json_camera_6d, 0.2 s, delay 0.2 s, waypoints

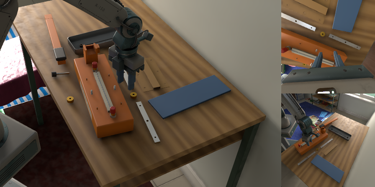R -48 -36 1199, -4 73 68, 72 49 -49, 37. Base. Camera 909, 4 -74 -68
{"arm": {"position": [-0.048, -0.036, 1.199], "rotation": [0.688, -0.472, 0.551, 0.724, 0.488, -0.487], "gripper": 0.037}, "base": [0.000, 0.000, 0.000]}

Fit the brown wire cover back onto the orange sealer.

{"arm": {"position": [-0.005, -0.093, 1.292], "rotation": [0.164, -0.668, 0.726, 0.986, 0.139, -0.095], "gripper": 0.037}, "base": [0.000, 0.000, 0.000]}
